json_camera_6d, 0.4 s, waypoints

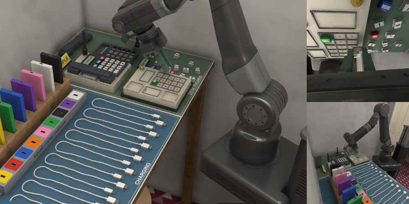R 44 -123 1665, 48 76 44, 26 -60 76, 18. Base. Camera 1013, 3 -78 -63
{"arm": {"position": [0.044, -0.123, 1.665], "rotation": [-0.836, 0.254, 0.487, 0.259, -0.600, 0.757], "gripper": 0.018}, "base": [0.000, 0.000, 0.000]}

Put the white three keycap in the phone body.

{"arm": {"position": [0.038, -0.116, 1.657], "rotation": [-0.801, 0.193, 0.567, 0.379, -0.571, 0.729], "gripper": 0.015}, "base": [0.000, 0.000, 0.000]}
